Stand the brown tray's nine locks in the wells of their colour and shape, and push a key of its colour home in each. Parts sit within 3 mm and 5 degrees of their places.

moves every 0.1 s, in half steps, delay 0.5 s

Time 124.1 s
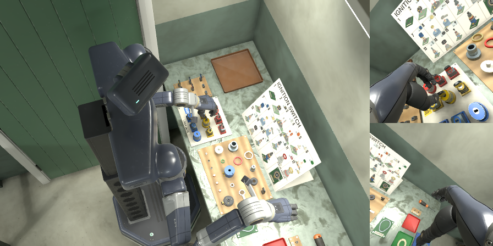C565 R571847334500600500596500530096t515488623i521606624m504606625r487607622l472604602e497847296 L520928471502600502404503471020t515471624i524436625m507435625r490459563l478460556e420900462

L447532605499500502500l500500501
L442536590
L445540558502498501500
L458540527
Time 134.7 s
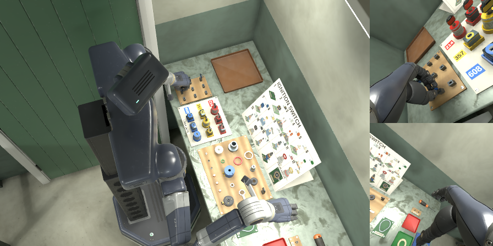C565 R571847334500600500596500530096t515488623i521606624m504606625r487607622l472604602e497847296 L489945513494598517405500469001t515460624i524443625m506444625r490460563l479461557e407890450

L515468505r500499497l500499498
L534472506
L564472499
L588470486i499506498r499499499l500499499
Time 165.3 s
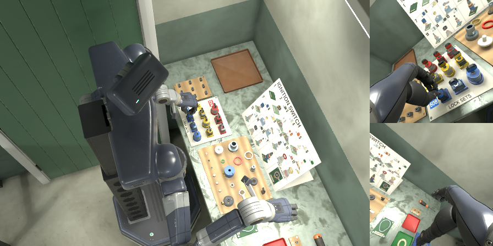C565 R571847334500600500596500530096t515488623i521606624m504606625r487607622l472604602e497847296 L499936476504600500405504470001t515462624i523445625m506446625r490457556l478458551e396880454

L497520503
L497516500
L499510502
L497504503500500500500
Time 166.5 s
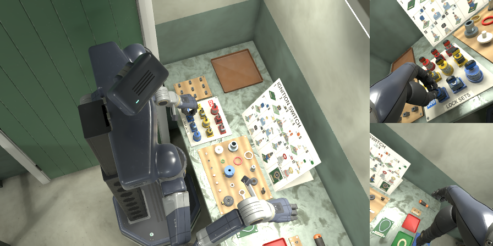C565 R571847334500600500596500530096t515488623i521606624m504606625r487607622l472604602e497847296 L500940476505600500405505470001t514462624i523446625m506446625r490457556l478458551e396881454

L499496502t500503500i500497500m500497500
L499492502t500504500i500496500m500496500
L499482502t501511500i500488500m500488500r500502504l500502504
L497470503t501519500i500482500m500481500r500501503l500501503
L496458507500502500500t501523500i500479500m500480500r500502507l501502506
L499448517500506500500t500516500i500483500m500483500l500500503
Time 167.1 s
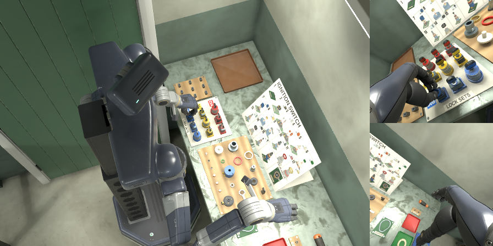C565 R571847334500600500596500530096t515488623i521606624m504606625r487607622l472604602e497847296 L500940476505600500405505470005t514464624i523444625m506444625r490457556l478458551e396881454

L500438537500512503500r500500504l500500503
L500430555500518506500r500500502l500500502
L501432561500522506500t500501500r500500502
L502442557500522503500
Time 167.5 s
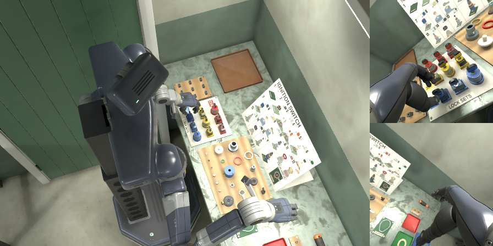C565 R571847334500600500596500530096t515488623i521606624m504606625r487607622l472604602e497847296 L499935476505600500405505470035t515479624i523429625m506428625r490458559l478460554e396880454

L501460545500520503500l501500501
L500480531500516503500r500500501
L499492517
Ll500501501
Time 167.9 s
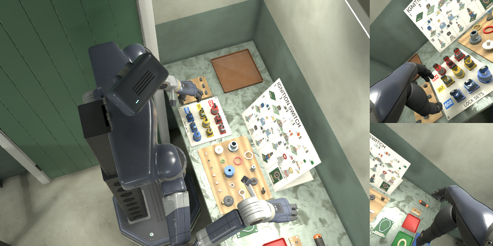C565 R571847334500600500596500530096t515488623i521606624m504606625r487607622l472604602e497847296 L499921485502600500402502481060t515491624i523416625m506416625r490459564l478460558e398884461

hold
hold
hold
hold
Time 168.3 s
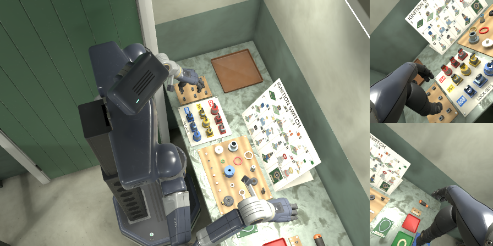C565 R571847334500600500596500530096t515488623i521606624m504606625r487607622l472604602e497847296 L500913494501600500400501495061t515491624i523416625m506415625r490459566l479460559e409894466

hold
hold
hold
hold
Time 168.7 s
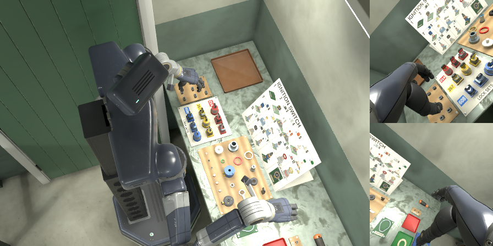C565 R571847334500600500596500530096t515488623i521606624m504606625r487607622l472604602e497847296 L500913494500600500400500494061t515491624i523416625m506415625r490459566l479461560e410894466

hold
hold
hold
hold
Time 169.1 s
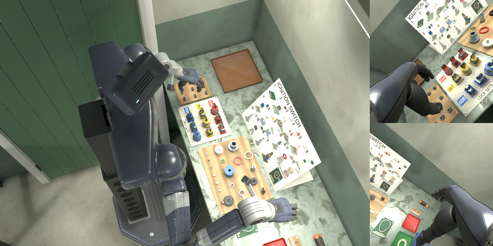C565 R571847334500600500596500530096t515488623i521606624m504606625r487607622l472604602e497847296 L500913494500600500400500494061t515491624i523416625m506415625r490459566l479461560e410894466

hold
hold
hold
hold
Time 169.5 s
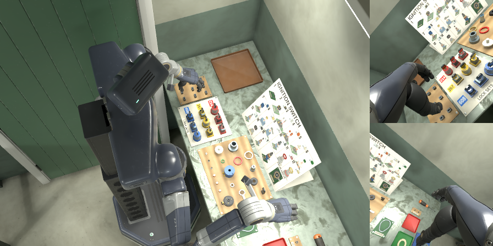C565 R571847334500600500596500530096t515488623i521606624m504606625r487607622l472604602e497847296 L500913494500600500400500494061t515491624i523416625m506415625r490459566l479461560e410894466

done
